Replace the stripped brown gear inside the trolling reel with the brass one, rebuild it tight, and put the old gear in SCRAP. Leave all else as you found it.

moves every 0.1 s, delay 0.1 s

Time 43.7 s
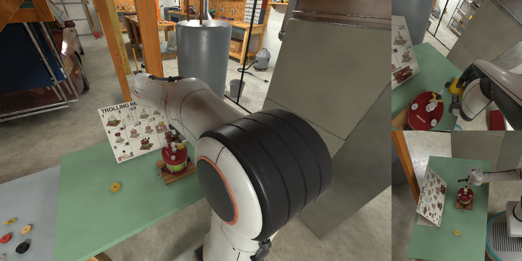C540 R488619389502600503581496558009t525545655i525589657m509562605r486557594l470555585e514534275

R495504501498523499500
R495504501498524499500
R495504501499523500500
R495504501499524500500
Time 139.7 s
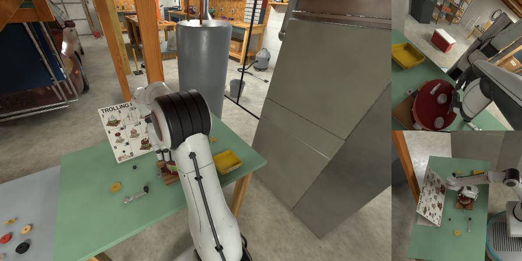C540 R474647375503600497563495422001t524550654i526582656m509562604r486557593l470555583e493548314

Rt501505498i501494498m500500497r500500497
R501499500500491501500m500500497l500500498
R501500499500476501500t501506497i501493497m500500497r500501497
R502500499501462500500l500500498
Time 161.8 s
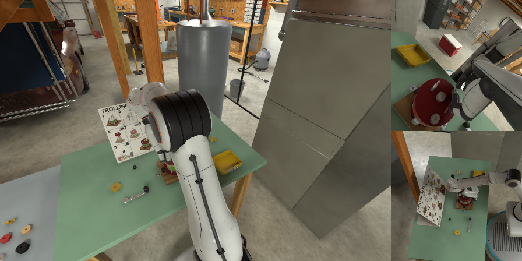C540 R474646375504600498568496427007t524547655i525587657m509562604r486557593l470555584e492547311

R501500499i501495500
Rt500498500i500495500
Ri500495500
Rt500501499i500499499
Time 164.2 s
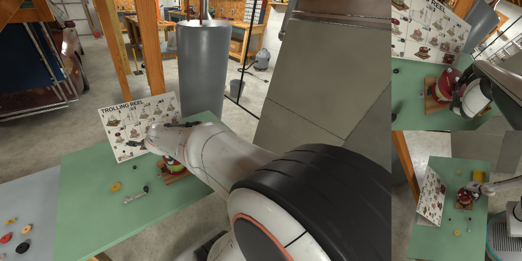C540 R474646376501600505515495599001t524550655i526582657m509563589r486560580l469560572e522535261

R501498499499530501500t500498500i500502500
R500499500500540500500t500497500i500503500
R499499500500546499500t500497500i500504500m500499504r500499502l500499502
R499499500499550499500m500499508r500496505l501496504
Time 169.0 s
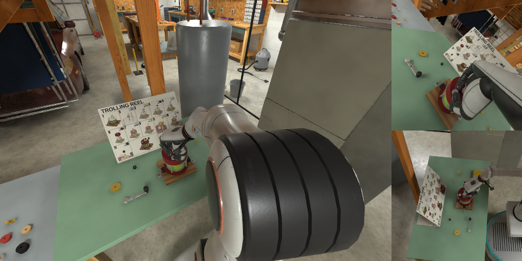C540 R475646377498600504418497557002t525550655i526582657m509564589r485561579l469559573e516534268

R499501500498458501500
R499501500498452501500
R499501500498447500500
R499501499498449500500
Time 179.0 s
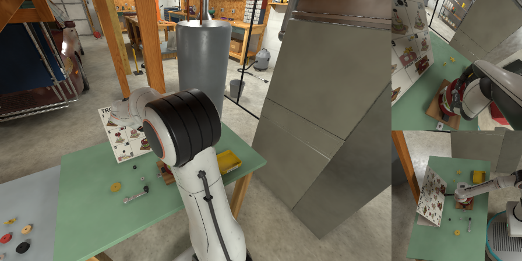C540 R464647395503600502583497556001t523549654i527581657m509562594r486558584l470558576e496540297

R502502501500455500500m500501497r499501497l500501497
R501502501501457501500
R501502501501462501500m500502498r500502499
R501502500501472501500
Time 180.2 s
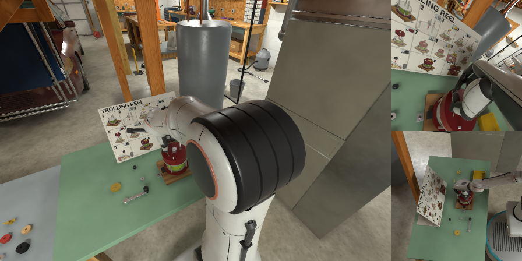C540 R464646395500600504506496600002t524549654i526581657m509564589r486560580l469559572e512534279

R500499499500538499500t500497500i500503500
R500498499500542499500t500497500i500504500m500500501r500500501l500500501
R500498499500545499500t500499500i499504500m500499507r500498506l500499502
R500499499499548499500m500499508r500498505l501497507
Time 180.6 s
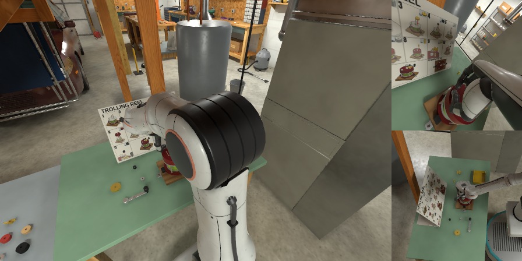C540 R464646395501600503560497580007t524546654i526585657m509564589r486560581l469559573e505536286

R499500499499549499500m500500508r500498509l501498504
R499500499498552500500m500499508l501498507
R499500499498553501500m500499507r500499506l501499506
R499501499498554501500m500500503l501499505
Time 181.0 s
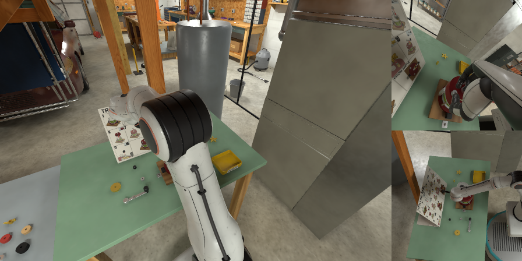C540 R465646395502600502599498516007t524546654i525587657m509563601r486557590l470556580e492543303

R499501499499556502500m500500503r500500502
R500503497500557503500i499501500l500500501
R500501499501556503500r500500501l500500501
R499500500500556502500
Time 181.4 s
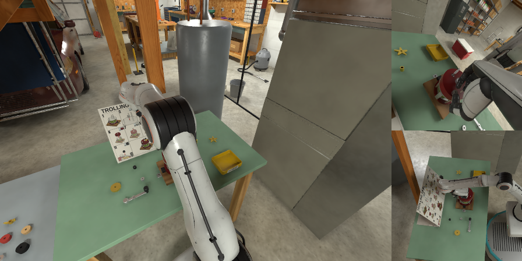C540 R464646394501600502578501437007t524546654i525587657m509562605r486557593l470555584e485555321

R499500501499554502500
R500500501498551502500
R501500501497546501500
R501500501498541502500
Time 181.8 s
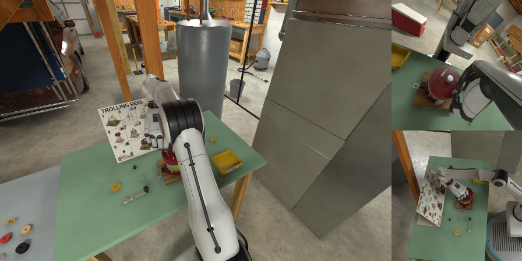C540 R464647394502600501508501400007t524546654i525587657m509562605r486557594l470555585e491562331

R500500501499531502500t500503500i500496500
R500499500499517502500t501505500i501495500
R500499499500506502500i501495499
Rt500499500
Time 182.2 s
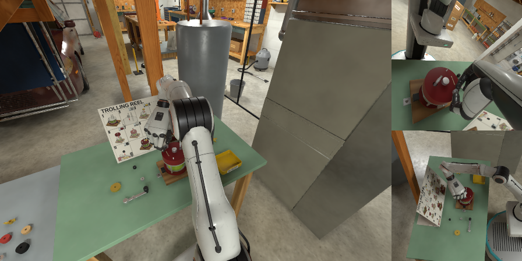C540 R463648395501600498470498405002t524549655i526583657m509562605r486557594l470555585e497561333

R501499499t500501499i500497498m500500499r500500499l500500499
Rt500503498m500500496r500501496l500501497
R501499499501497500500i500497499m500499495r500500496l501501496
R500499499501485500500t501503499m500500495r500500496
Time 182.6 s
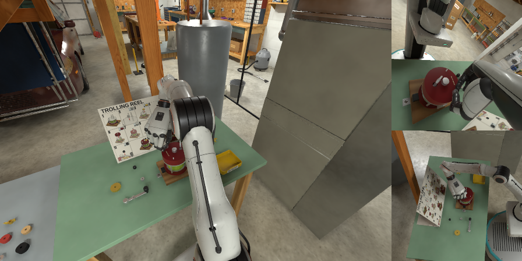C540 R463648395500600498470498404002t524549654i526582656m509562602r486558591l470556582e497560332

R500500498501471500500r500501497l500501497
R501500498502460500500t501504499i501496499m500500497r499501497
R501500497502455499500i501495498m500500497r499501497l500501498
R502500498502450499500t500505498m500500497r500501497l500500498
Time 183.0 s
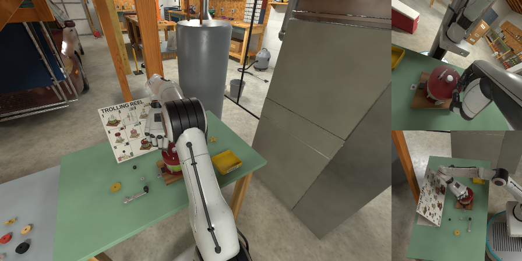C540 R464647394499600501518501402001t525549654i526582657m509562598r486558587l469557579e492561332

R502501498501446499500t500507497i501494497m500501497r500501497l501500497
R502500499499444497500m500501497r500501497l501501497
R502500499499443496500t501508496i501493497m500501497r500501497
R503501500499443496500
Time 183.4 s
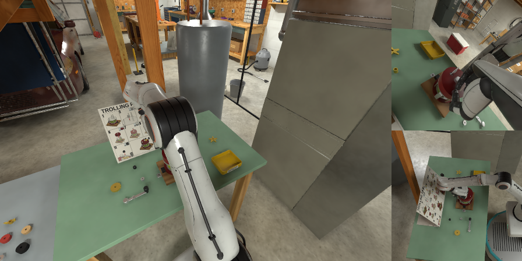C540 R464647394499600500584501446002t525549655i526581656m509563594r486559583l470558575e486556323

R503501500500445497500t500510496i501493497m500500497r499501497l500501498
R503500502501445497500
R504501504500445500500t501507497i502491495m500500498r500501498
R503501503500447500500
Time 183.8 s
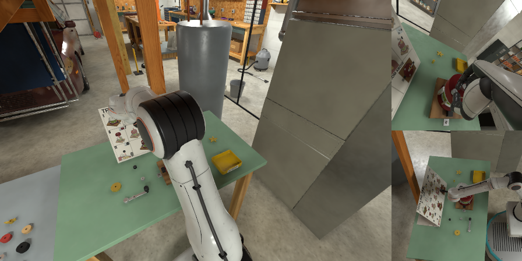C540 R464647394504600501597496526001t522551654i526582657m510563590r485560580l469559573e489545307

R502501503500450500500
R501501503500452500500
R501501503501454501500
R500501502501456501500t504509497i501493497m500501499r499501499l500500499
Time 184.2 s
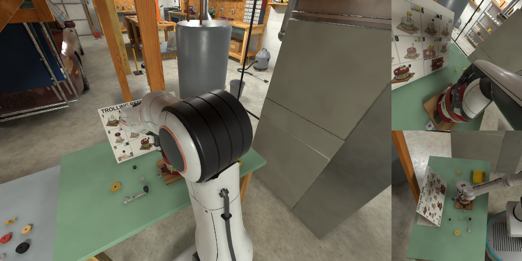C540 R464647395502600502552497585001t522549654i526581656m510564590r486561580l469559573e502537290

R499501501501461501500
R499501501501470501500
R499501500501484501500
hold
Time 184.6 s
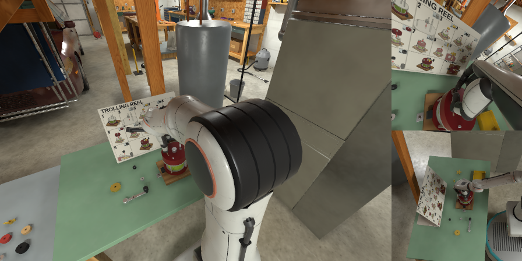C540 R464646396500600503503497600002t524550654i526581657m510565589r485561579l468559572e511534280

hold
Rt503508497i501493497
R498501500500502500500t501504499i500497499
R498500499500514500500t500499500i500501500
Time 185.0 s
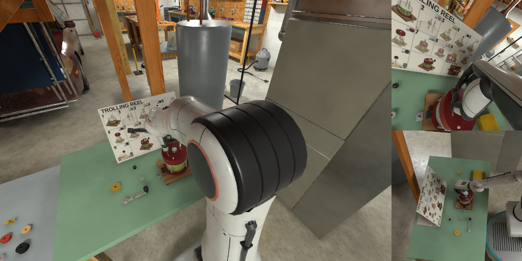C540 R465646395500600504502496600002t524550654i526581657m510565589r485561579l468559572e512534279

R499499499500528500500
R499499499500538499500t500498500i500502500
R499498499500543499500t500497500i499503500m500500501r500500501l500500501
R499499499500545499500i499505500m500499507r500500504l500499502
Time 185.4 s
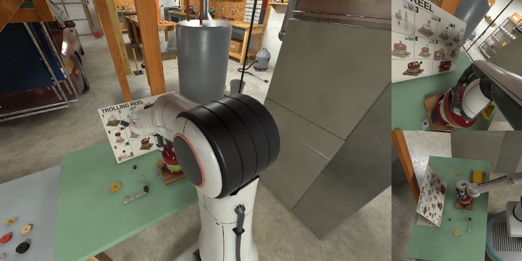C540 R465646395501600503545497589004t523548654i526583657m510565589r485561579l468559572e508535283

R499500499499547499500t501499500m499499508r500499506l501497507
R499500499499549499500m499500508r500497510l501498504
R499500499499552500500m500499505l501498507
R499501499498553501500m500500503r500500503l501499506
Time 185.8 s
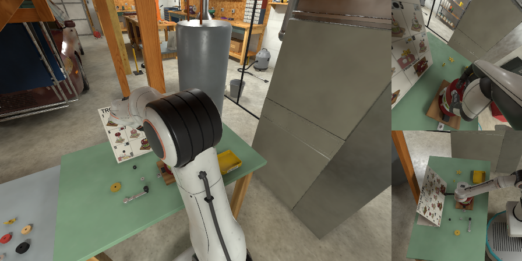C540 R464646395502600503593497536007t524547654i525588657m509563598r486559589l469557578e495540298

R499501499498555502500i500499499m500500503r500500503l501499506
R499501499499555502500m500500503l501500502
R500503497499557503500m500500503l501500501
R500501499501557503500m500500503r500499501
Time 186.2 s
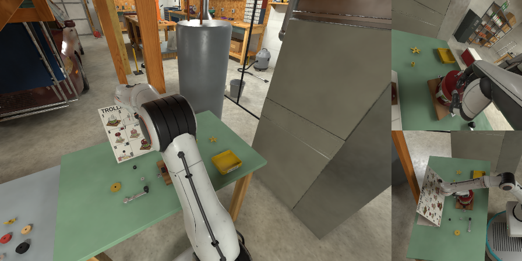C540 R464646394501600501589500455007t524547654i525587656m509563602r486558592l470555584e486552317

R499500500500555502500r500499501
R499500500499555501500m500499502
R500501501498552501500
R500501501497548501500
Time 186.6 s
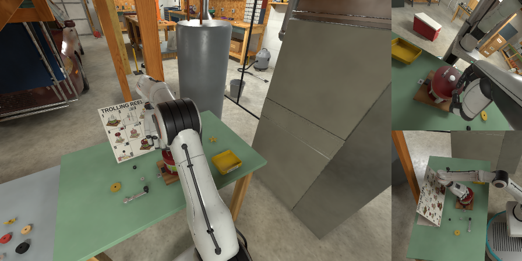C540 R464647394501600502527501404006t524547654i525587656m509562605r486557593l470555584e489561329

R500500501498541502500
R500500500498533502500t500503500i500497500
R500499499499518502500t500505500i500495500
R501500499i501495500
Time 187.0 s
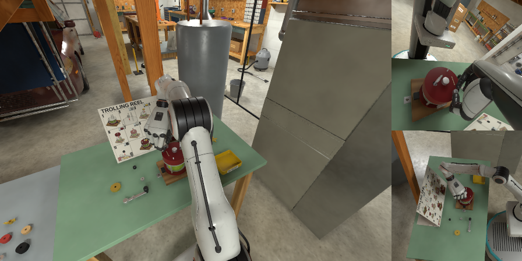C540 R463648395501600498472498404004t524549654i525586657m509561605r486557593l470555584e496561333

Rt500498500i501495500
Rt500499500i500499500
Rt501503499i500497498m500500499r500500498l500500499
R501499500500497500500m500500496r500500496l500501497
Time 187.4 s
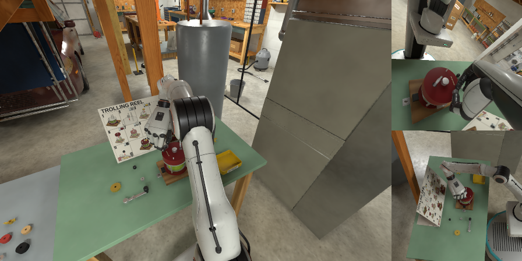C540 R463648395500600498470498404002t524549654i526582657m509561605r486557593l470555584e497560332

R500499499501485500500t501505498i501497498r500500496l501500496
R500500498502472500500m500500496r500501496l501501496
R501500497502461500500m500500496r500501497
R501500497502454499500i500496499r500501497l500501498
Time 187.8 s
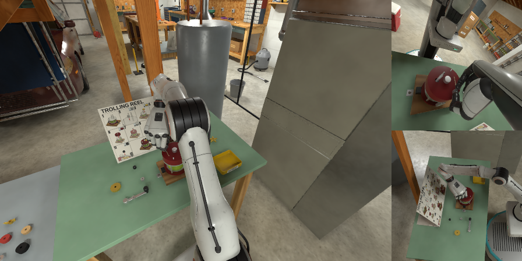C540 R463647395499600500500500400001t525550654i526582656m509562600r486558588l470556580e494561332

R502500497502449499500t500506498m500501497r500501497l500501498
R502500498501447499500i500495498m500501497r500501497l500501497
R502500499500445497500t501507497i501495498m500501497r500501497
R502500499499444496500t501508496m500500497r500501497l500500498
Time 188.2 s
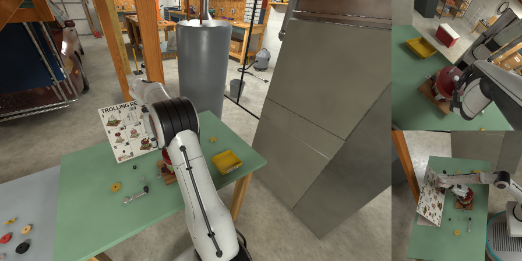C540 R464647394498600502571503429002t525549655i526581656m509563596r486559585l469558577e487558326

R502501500499444496500t501509496i501494498m500500497l500501498
R503501500500443497500t500510496m500501497r499501498
R503501501501444497500
R504502503499446499500i502491495m500501498r500501498l501500498
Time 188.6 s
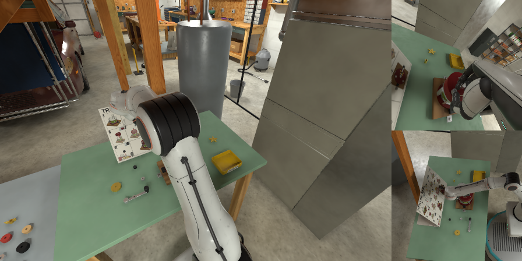C540 R464647394503600501600497506001t524551654i525582657m509563592r486560582l469559574e487548311

R503501503500447500500
R503501503500451500500
R502501503501453500500t503508497i501492496m500500499r499501499l500501499
R501502502501455501500
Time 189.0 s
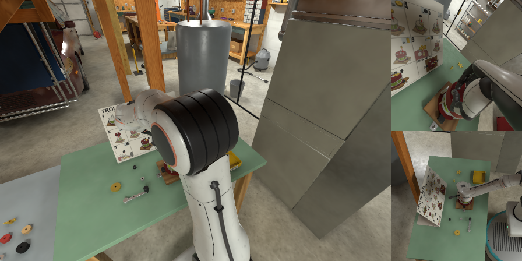C540 R464646395503600502567497575001t523550654i526581657m509564590r486560580l469559573e499538293

R500501502500457501500
R500502501500462501500
R500502501501470501500
R500501500501484501500
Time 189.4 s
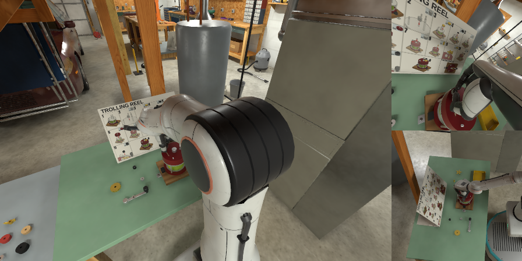C540 R464646395501600502511497599002t524550654i526581656m509564589r485561580l469560572e510535281

R499501500
Rt503509496i501493497
hold
Rt502506498i501496498
Rt500501500i500499500
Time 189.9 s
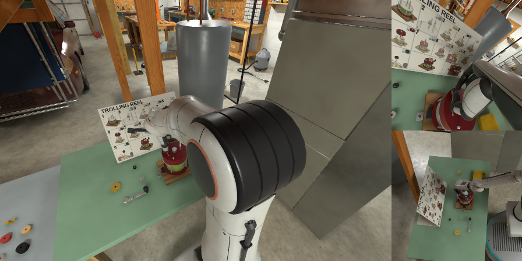C540 R464646396500600503502497600001t524550654i526581656m509564589r485561580l469560572e512534279

R499500499500504500500t500499500i500501500
R499500499500517500500t500498500i500502500
R499499499500530500500t500497500i500502500
R500498499500539499500t500497500i499503500
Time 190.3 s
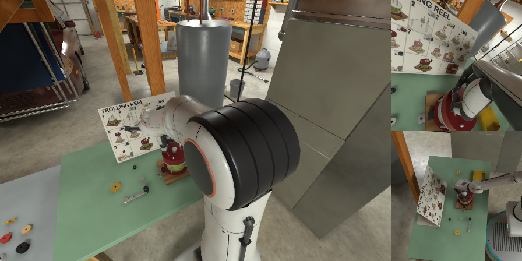C540 R464646395500600503519497598003t524548654i526583656m509564589r485561580l469560572e511534280

R500497499500544499500i499503500m500499502r500499502l500499502
R499499499500547499500m500499508r500500505l500500504
R499500499499548499500t501500500m500497510r500498505l501498505
R499501499499549500500i500501500m499499510r501495506l502497508
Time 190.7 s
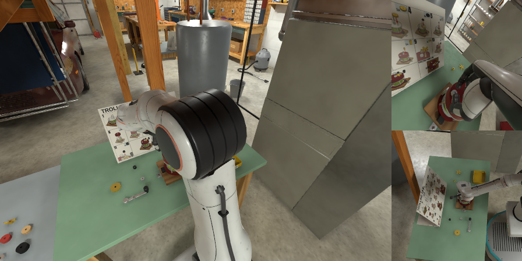C540 R465646395502600503576497565007t524546654i525586657m509563595r485560583l468559575e501537291

R499501499499551500500m499500507r501497506
R499501499498554501500m500500503r500498505l500500502
R499501499498555502500m500500503l500500503
R499501499499556502500r500500503
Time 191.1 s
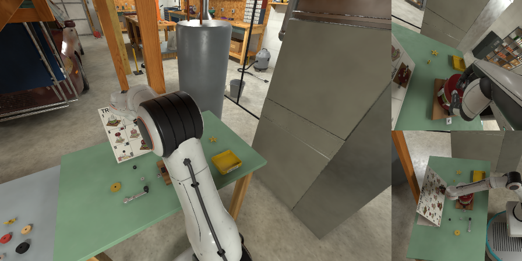C540 R464646395502600502600498492006t524546654i526586657m509561603r486556590l469557581e488547308

R500503497500557503500
R500500500501557503500r500501502l501499501
R499500500500557502500
R499501500499554502500
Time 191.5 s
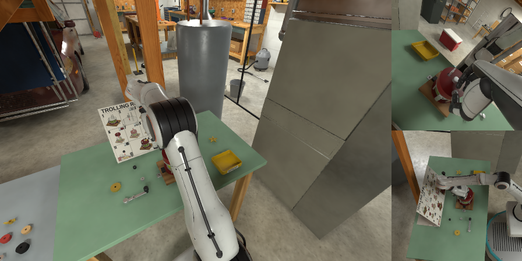C540 R464646394501600503559502419006t524546654i525587657m509561605r486557593l470556585e486558325

R500500501498550502500
R500500502498545502500
R500500501498540502500
R500500500498530502500t500504500i500496500
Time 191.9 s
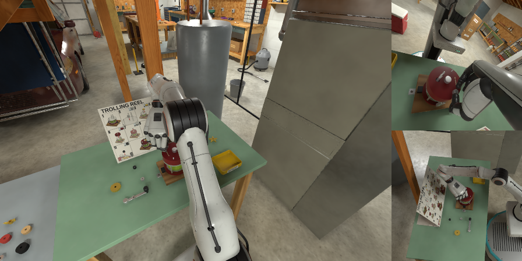C540 R463647395502600500490500400006t524546654i525587657m509561605r486557593l470555585e493562332

R500499500499515502500t500505500i500495500
R500499500501504502500i501495500
Rt500498500i501495500
Rt500500499i500498498
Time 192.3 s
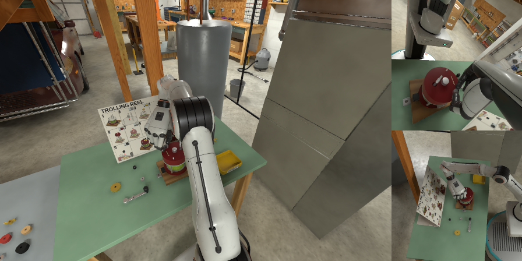C540 R463648395501600498470499405001t525550655i526583657m509561605r486557593l470555585e497561332

Rt500503498i500497497m500501497r500501497l500501497
R501499499500495500500t500504499i500496498m500500496r500500496
R501499499501482500500m500500496r500500496l500500496
R501500498502469500500m500500496r500501497l500500497
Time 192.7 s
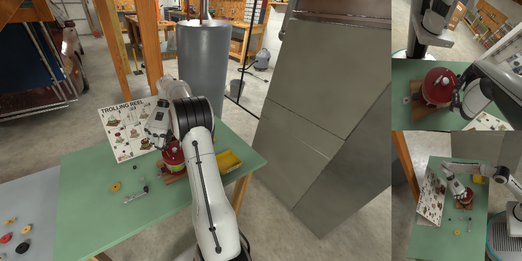C540 R463647395500600499477499403001t524549654i526582656m509562602r486557590l470556582e497560332

R501501498502459500500r500501497
R501501498502454499500m500500498l501501498
R502501498501449499500
R502501498500446498500
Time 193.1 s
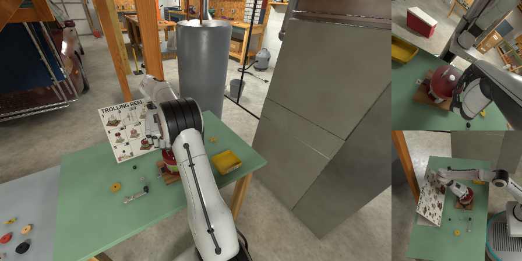C540 R464647394498600502539503408001t524549655i526581656m509562598r486558587l470557579e490561330

R502501499500444497500
R502500499499444496500
R502501500499444496500t500505498m500500499r499501500
R502501500500445497500
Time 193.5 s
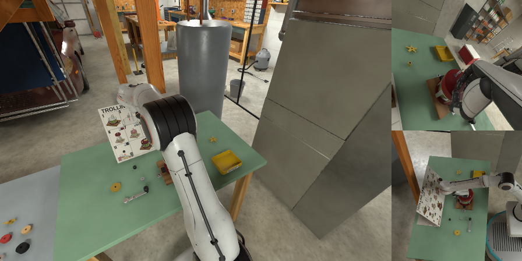C540 R464647394500600500595500469001t524549655i526581656m509562598r486558587l470557578e486553319

R504501503501444498500t501505498i501495498m500501498r499501498l500500499
R504502503499445499500m500501498l500501498
R502501502500448500500t502506498m500501497r500501497
R502501502501451500500t502508498i501495498m500500497r500501497l501501498
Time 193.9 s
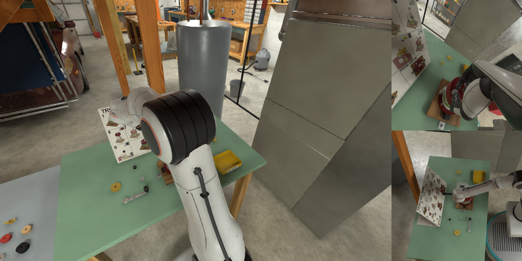C540 R464647395503600501587497549001t523549654i526581656m509563595r485559585l469558577e493542301

R502501502501453501500t502508497i501494497m500500497l501500498
R501501502501455501500r500501498l500500498
R501501501501458501500t502509497i501493497m500501498r500501497l500501498
R500501500500463501500
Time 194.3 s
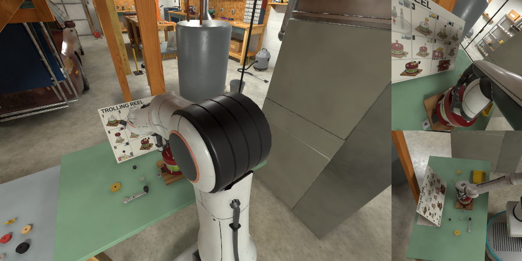C540 R464646395502600503534497594002t523549654i526581656m509563592r486560582l469558574e506535285

R500501500501473501500t502509497m500501498r500501498l500501499
R500501500501487501500
hold
hold
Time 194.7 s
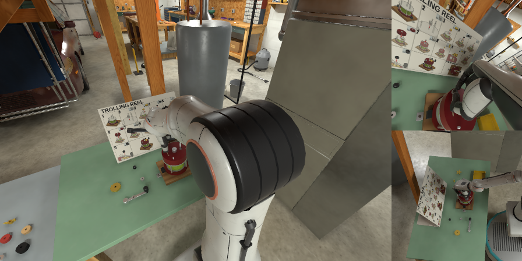C540 R464646396500600503501497600002t523549655i526581656m509564590r486561580l469560573e511534279

R500501500t502507497i501494497
R500500500500503500500t501503499i501498499
R500500499500514500500t500499500i500501500
R500499499500528500500
R500498499500538500500t500497500i499502500
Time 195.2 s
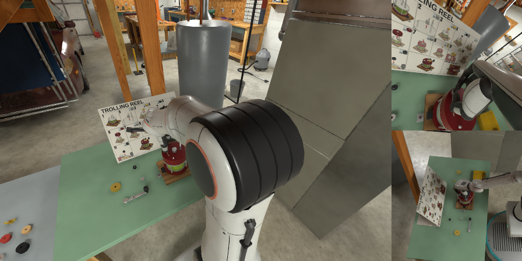C540 R464646395500600503510497599002t523549655i526581656m509564590r486561580l469560573e511534279

R499498499500543499500t500496500i499504500m500499502r500499501l500499501
R499499499500547499500t500498500i499504500m500499507r500499502l501498505
R499500499499548499500t501500500m500499508r500497509l501497507
R499500499499549499500i500501500m500500509r500499506l501499505
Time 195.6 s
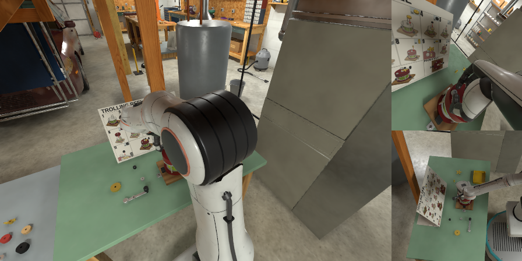C540 R464646395501600504567497574007t523546655i525585656m509563593r486560581l469558575e502537290

R499500499499551500500m500500503r500499504l500501504
R499501499498553501500m500500503r500500503l500500502
R499501499498555502500m499500503l500500502
R499501499499556502500r500500503l501499502
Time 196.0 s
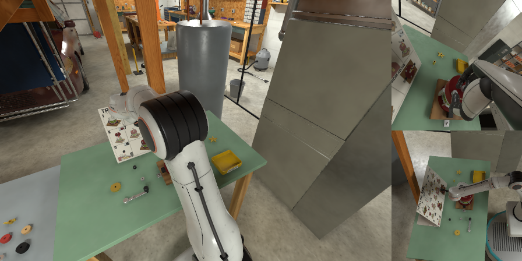C540 R465646395502600502600498507007t524547655i525587657m509563600r486558588l469557581e489546308

R500502497499557503500m500500503r500500503
R500501498500556503500r500500503l501499501
R499500499500556502500m500499502r500499502l501499501
R498501500499554501500
